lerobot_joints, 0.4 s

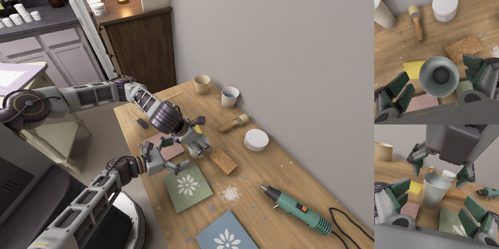R joints 102 -12 -118 92 6 -52 -63, 517 354 87, 69 68 -25, 70 -71 2, 112. L joints 41 61 -32 117 44 -105 -103, 574 416 104, 36 36 -86, 71 -70 1, 112. Torso joints 300. Camera 645 44 672, -19 60 -78, 96 27 -2
{"right_j1.pos": 101.6, "right_j2.pos": -12.4, "right_j3.pos": -118.3, "right_j4.pos": 92.3, "right_j5.pos": 6.3, "right_j6.pos": -51.9, "right_j7.pos": -63.2, "right_grip.pos": 100, "left_j1.pos": 41.0, "left_j2.pos": 61.3, "left_j3.pos": -31.7, "left_j4.pos": 116.6, "left_j5.pos": 43.8, "left_j6.pos": -105.3, "left_j7.pos": -103.4, "left_grip.pos": 100, "t1.pos": 299.8}

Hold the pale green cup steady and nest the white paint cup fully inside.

{"right_j1.pos": 101.6, "right_j2.pos": -12.4, "right_j3.pos": -118.3, "right_j4.pos": 92.2, "right_j5.pos": 6.3, "right_j6.pos": -51.8, "right_j7.pos": -63.2, "right_grip.pos": 100, "left_j1.pos": 44.5, "left_j2.pos": 65.0, "left_j3.pos": -27.9, "left_j4.pos": 110.8, "left_j5.pos": 48.3, "left_j6.pos": -104.3, "left_j7.pos": -111.4, "left_grip.pos": 100, "t1.pos": 299.9}
